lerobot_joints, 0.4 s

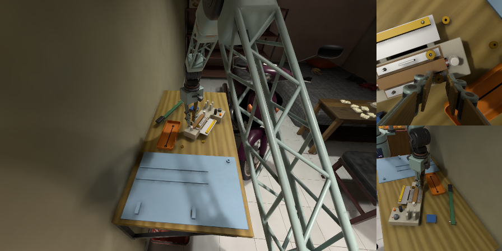R joints -18 47 92 0 41 159, 836 263 103, 0 0 -100, -63 77 0, 30. Torso joints 145. Camera 63 217 760, 73 6 -68, 9 -100 0
{"j1.pos": -18.1, "j2.pos": 46.8, "j3.pos": 92.0, "j4.pos": 0.1, "j5.pos": 41.4, "j6.pos": 158.8, "grip.pos": 17, "t1.pos": 144.6}

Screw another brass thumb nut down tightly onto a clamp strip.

{"j1.pos": -17.1, "j2.pos": 43.2, "j3.pos": 96.9, "j4.pos": 0.0, "j5.pos": 39.8, "j6.pos": 125.5, "grip.pos": 17, "t1.pos": 144.6}
